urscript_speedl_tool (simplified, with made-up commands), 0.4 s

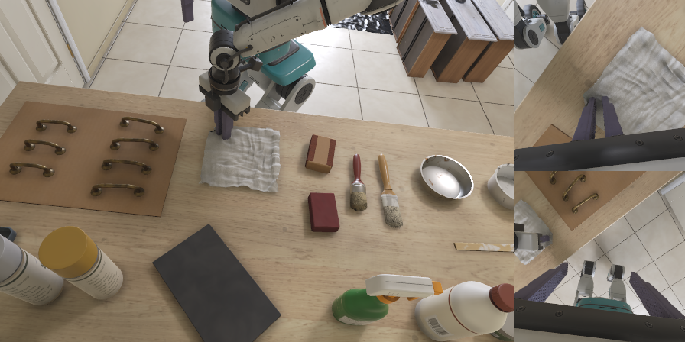R -169 416 750, 0 100 0, -65 0 76, 128. L -35 653 553, -2 100 1, 70 2 -71, 13. Camera 666, 7 83 55, 100 -8 0

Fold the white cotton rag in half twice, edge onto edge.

right: speedl(in_tool([0.000, 0.000, 0.000, 0.00, 0.00, 0.00]), a=5)
right: rq_move(0)
left: speedl(in_tool([0.001, -0.030, 0.005, -0.02, 0.01, -0.01]), a=5)
left: rq_move(152)
